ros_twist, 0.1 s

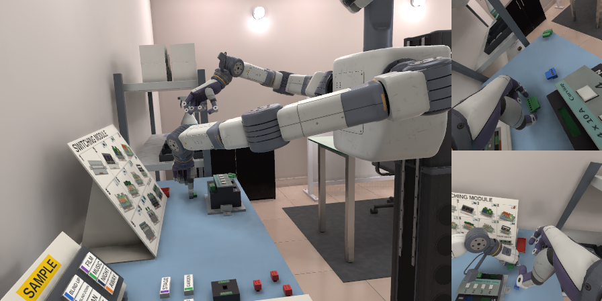R 516 -298 274, 12 48 -87, 97 -25 0, 33, tips 15 13 110, 15 80 111, 7 43 74, -9 40 66, -22 39 60. L 568 -240 22, 0 0 -100, -2 100 0, 27, tips 16 -18 124, 15 -75 125, 6 -43 74, -10 -40 66, -22 -39 59. Base. Camera 560 860 351, -11 -98 -18, -99 12 -6

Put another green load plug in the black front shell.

right_twist: {linear: {x: 0.000, y: 0.000, z: 0.000}, angular: {x: 0.00, y: 0.00, z: 0.00}}
right_gripper: {position: 0.033}
right_thumb: {thumb_x: 0.000, thumb_y: 0.000, thumb_z: 0.000}
right_index: {index_x: 0.000, index_y: 0.000, index_z: 0.000}
right_middle: {middle_x: 0.000, middle_y: 0.000, middle_z: 0.000}
right_ring: {ring_x: 0.000, ring_y: 0.000, ring_z: 0.000}
right_little: {little_x: 0.000, little_y: 0.000, little_z: 0.000}
left_twist: {linear: {x: 0.001, y: 0.002, z: -0.017}, angular: {x: 0.00, y: 0.00, z: 0.00}}
left_gripper: {position: 0.026}
left_thumb: {thumb_x: 0.000, thumb_y: 0.000, thumb_z: 0.000}
left_index: {index_x: 0.000, index_y: 0.000, index_z: 0.000}
left_middle: {middle_x: 0.000, middle_y: 0.000, middle_z: 0.000}
left_ring: {ring_x: 0.000, ring_y: 0.000, ring_z: 0.000}
left_little: {little_x: 0.000, little_y: 0.000, little_z: 0.000}
cmd_vel: {linear: {x: 0.000, y: 0.000}, angular: {z: 0.00}}
